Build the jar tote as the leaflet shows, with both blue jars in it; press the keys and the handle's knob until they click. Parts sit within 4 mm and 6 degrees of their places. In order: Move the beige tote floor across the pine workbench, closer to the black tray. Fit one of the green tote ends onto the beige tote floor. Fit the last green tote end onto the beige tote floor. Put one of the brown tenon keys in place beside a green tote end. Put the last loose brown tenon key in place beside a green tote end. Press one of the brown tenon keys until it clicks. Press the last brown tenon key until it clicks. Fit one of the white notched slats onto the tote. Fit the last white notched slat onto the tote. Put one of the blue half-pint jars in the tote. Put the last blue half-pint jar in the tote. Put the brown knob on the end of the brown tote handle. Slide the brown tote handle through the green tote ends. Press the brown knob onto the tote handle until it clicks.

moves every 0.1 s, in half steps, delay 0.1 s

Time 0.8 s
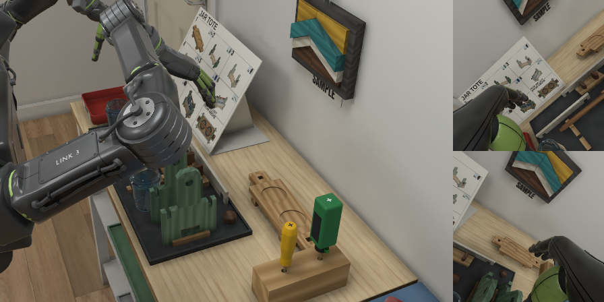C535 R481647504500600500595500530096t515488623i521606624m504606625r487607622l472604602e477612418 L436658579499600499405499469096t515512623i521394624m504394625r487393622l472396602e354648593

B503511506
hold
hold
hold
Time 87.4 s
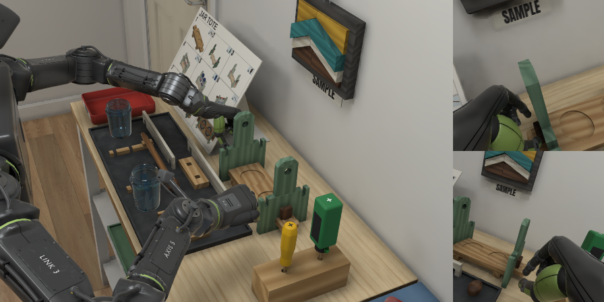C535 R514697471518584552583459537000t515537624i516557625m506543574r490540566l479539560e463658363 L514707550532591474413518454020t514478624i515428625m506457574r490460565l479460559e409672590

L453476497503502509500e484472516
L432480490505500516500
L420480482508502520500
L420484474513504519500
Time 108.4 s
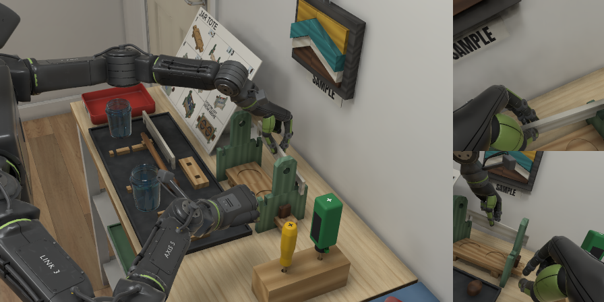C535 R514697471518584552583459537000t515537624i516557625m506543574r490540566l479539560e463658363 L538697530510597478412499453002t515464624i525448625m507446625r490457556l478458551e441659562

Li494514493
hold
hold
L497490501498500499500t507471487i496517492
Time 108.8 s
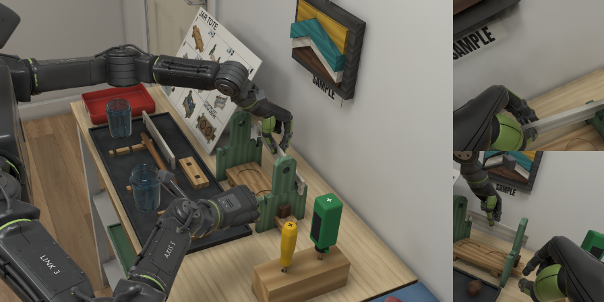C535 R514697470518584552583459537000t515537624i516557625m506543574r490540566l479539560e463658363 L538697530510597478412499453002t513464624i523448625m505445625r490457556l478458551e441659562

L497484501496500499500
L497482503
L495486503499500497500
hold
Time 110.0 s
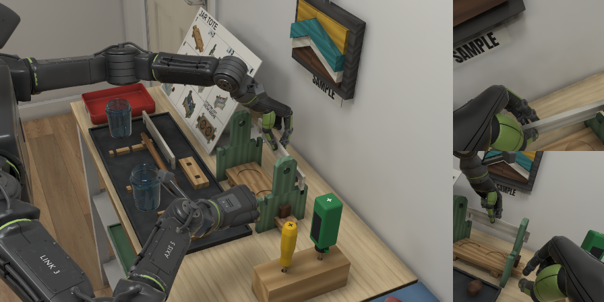C535 R514697471518584552583459537000t515537624i516557625m506543574r490540566l479539560e463658363 L538694530511596476412499453003t514465624i525448625m505445625r490457556l478458551e441658563

hold
hold
hold
Lt501498500r500501502l500501502
Lt502490498i497504499m501503499r500503509l501502508
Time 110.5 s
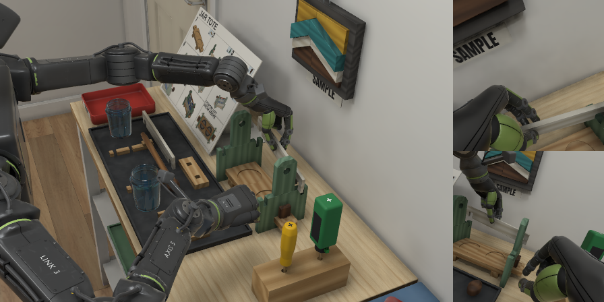C535 R514697471518584552583459537000t515537624i516557625m506543574r490540566l479539560e463658363 L538694530511596476412499453006t514467625i526447625m505444625r490457556l478458551e441658563

Lt503483495i496507498m501507497r500502506l501502505
Lt503479492i496510496m501509495r500500501l501500500
Lm500509495r500500497
Li497511495m499510495r500500497
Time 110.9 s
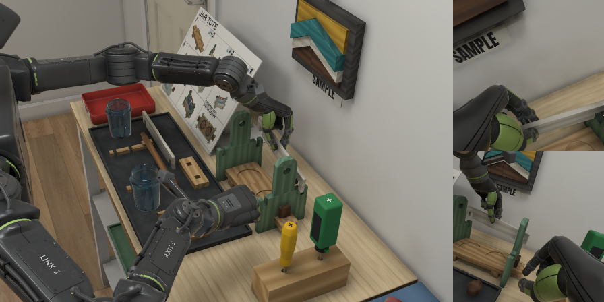C535 R514697471518584552583459537000t515537624i516557625m506543574r490540566l479539560e463658363 L538694530511596476412499453003t514464624i525447626m506445625r490459562l479461556e441658563

Lt503480493r500500497l500499498
Li496510496l500499498
hold
Li497510496r500499498l500499498
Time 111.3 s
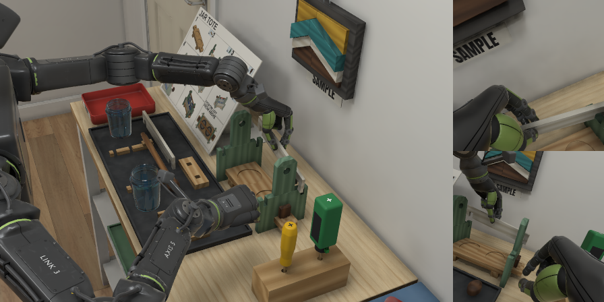C535 R514697471518584552583459537000t515537624i516557625m506543574r490540566l479539560e463658363 L538694530511596476412499453003t514464624i524447625m506445625r490459558l479459553e441658563

L497498501498500499500
L497496503496500499500
L495494503496500499500t503480493r499499499
L496494501497498497500
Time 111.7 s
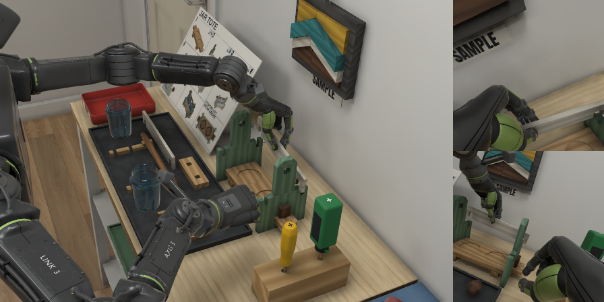C535 R514697470518584552583459537000t515537624i516557625m506543574r490540566l479539560e463658363 L538694530511596475412498453003t514464624i524447626m506445625r490458556l478458551e441658563

L496496501
L495498503499496497500
L495498503499496497500
L495500503498496499500
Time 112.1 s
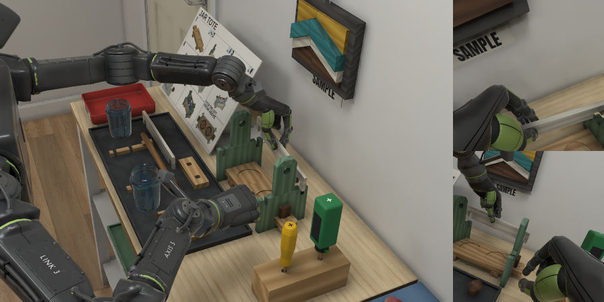C535 R514697471518584552583459537000t515537624i516557625m506543574r490540566l479539560e463658363 L538694530514596474412499452003t514464624i524447626m506445625r490457556l478458551e440659564

L495500503498496499500
L496500501499496497500
L496500501499496497500
L496500501498496499500t502481493
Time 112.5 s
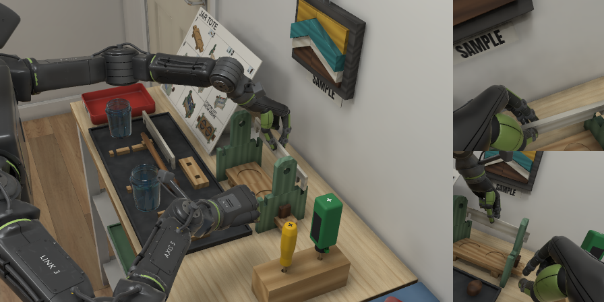C535 R514697471518584552583459537000t515537624i516557625m506543574r490540566l479539560e463658363 L538694530515595473414500449003t514464624i524447626m506445625r490457556l478458551e440659565

L496498501498494499500
L496498501
L494500500499496497500
L495500503499496497500
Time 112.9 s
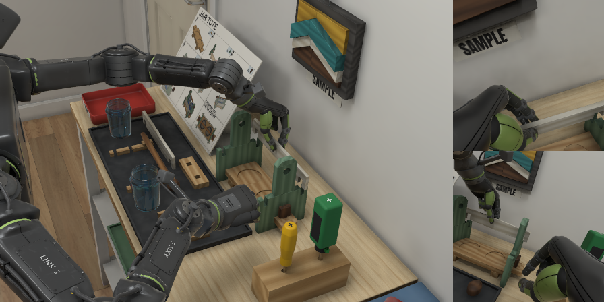C535 R514697471518584552583459537000t515537624i516557625m506543574r490540566l479539560e463658363 L537694530517595473416500446003t513464624i524447626m506445625r490457556l478458551e440660565

hold
hold
hold
hold
L496498501499500497500t502481493i498509497m500509496
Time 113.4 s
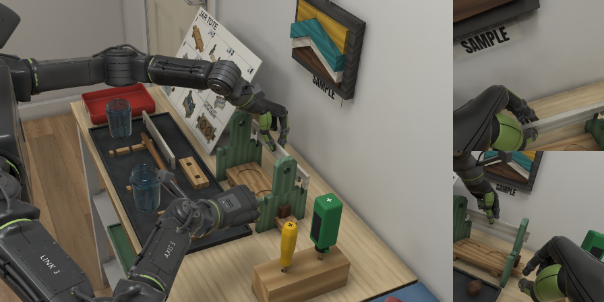C535 R514697471518584552583459537000t515537624i516557625m506543574r490540566l479539560e463658363 L537695530518594473417500445003t513464624i524447626m506445625r490457556l478458551e439660565

hold
L497500501
hold
L497500501499502497500
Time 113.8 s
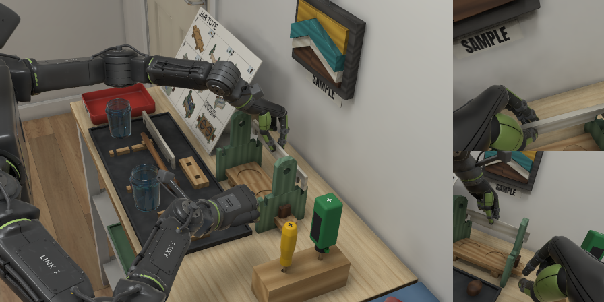C535 R514697471518584552583459537000t515537624i516557625m506543574r490540566l479539560e463658363 L537695530519594472417501445003t513464624i525447626m506444625r490457556l478458551e439661566

hold
L497500503
L497502501
L497506501
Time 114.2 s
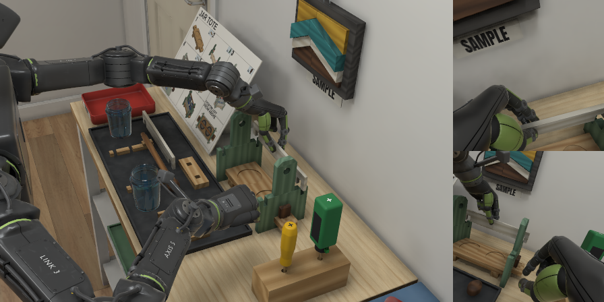C535 R514697471518584552583459537000t515537624i516557625m506543574r490540566l479539560e463658363 L537695530520594472416501446003t513464624i525447626m506444625r490457556l478458551e438661566

L497508501
L497508501
hold
hold
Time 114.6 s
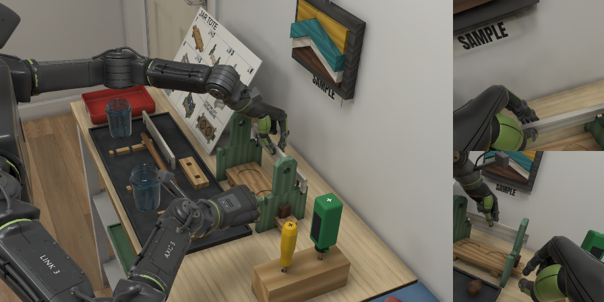C535 R514697471518584552583459537000t515537624i516557625m506543574r490540566l479539560e463658363 L537697530520594472416501446003t513464624i525447626m506444625r490457556l478458551e438662566

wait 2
L496498501500498500500
Lm499510495
L496498499500498500500
hold
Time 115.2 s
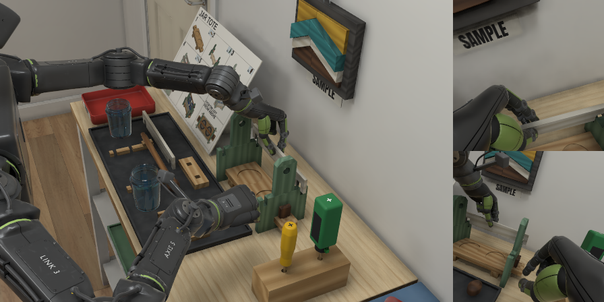C535 R514697471518584552583459537000t515537624i516557625m506543574r490540566l479539560e463658363 L537698530520594472417501445003t513464624i525447626m506444625r490457556l478458551e438663566

L497500501502498501500
hold
L497498501500498500500
L497498501
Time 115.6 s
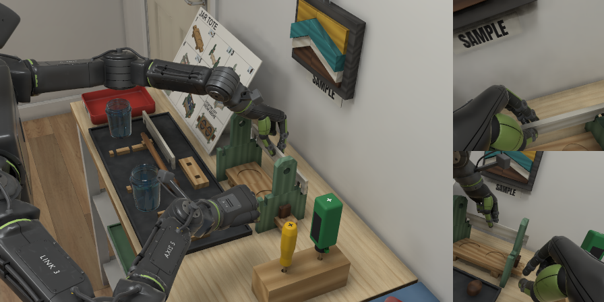C535 R514697470518584552583459537000t515537624i516557625m506543574r490540566l479539560e463658363 L537698530520594473417501444003t513464624i525447626m506445625r490457556l478458551e439662566

L496500501500498500500
L496504501
L497508501
L497508501
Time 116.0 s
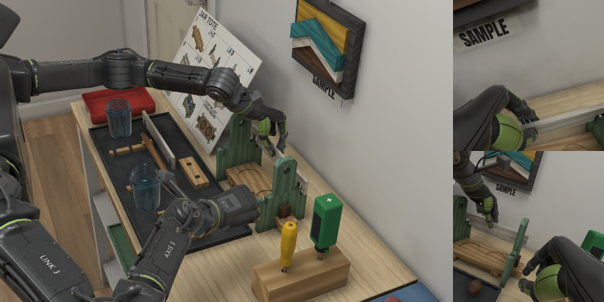C535 R514697471518584552583459537000t515537624i516557625m506543574r490540566l479539560e463658363 L537699530520594473418501443003t513464624i525447626m506445625r490457556l478458551e439663566

L497508501
hold
hold
hold
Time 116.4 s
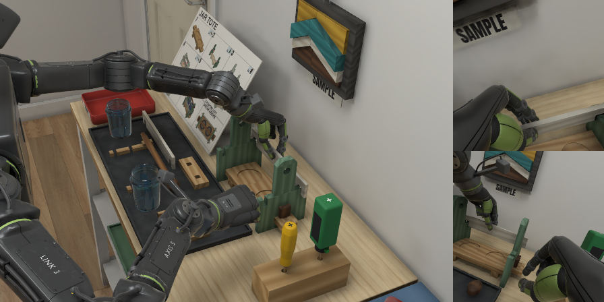C535 R514697471518584552583459537000t515537624i516557625m506543574r490540566l479539560e463658363 L537701530520594473418501443003t513464624i525447626m506445625r490457556l478458551e438664565

hold
L496500499
hold
L497502501
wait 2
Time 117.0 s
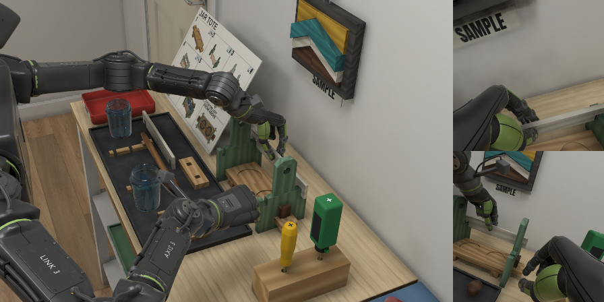C535 R514697471518584552583459537000t515537624i516557625m506543574r490540566l479539560e463658363 L537701530520594473418501443003t513464624i525447626m506445625r490457556l478458551e438664565

hold
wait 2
L497498501500502500500
hold
hold
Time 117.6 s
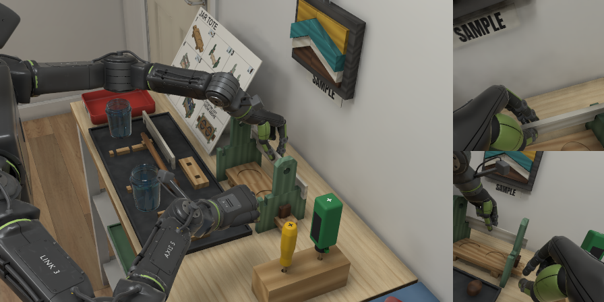C535 R514697471518584552583459537000t515537624i516557625m506543574r490540566l479539560e463658363 L537701530520594473417501444003t513464624i525447626m506445625r490457556l478458551e438664565

L497498501501500498500
hold
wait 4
L497500501
L497502501
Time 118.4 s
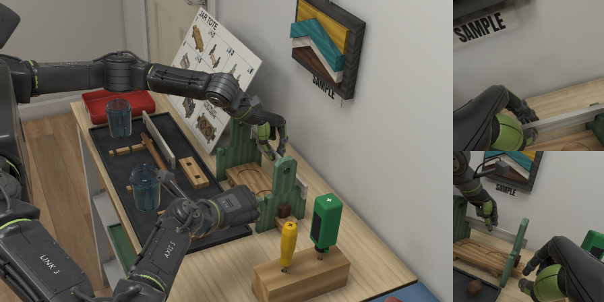C535 R514697471518584552583459537000t515537624i516557625m506543574r490540566l479539560e463658363 L537701530521594473417502444003t513464624i525447626m506445625r490457556l478458551e438664565

L497504501498500499500
L497504501
L497502503
hold
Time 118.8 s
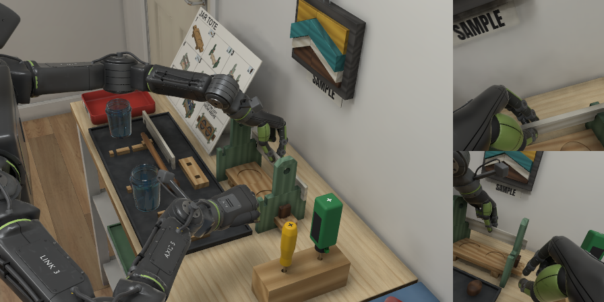C535 R514697471518584552583459537000t515537624i516557625m506543574r490540566l479539560e463658363 L537703530521594473417502444003t513464624i525447626m506445625r490457556l478458551e438665565

hold
hold
L497504501
L497510501499502497500e499500502
L497514501
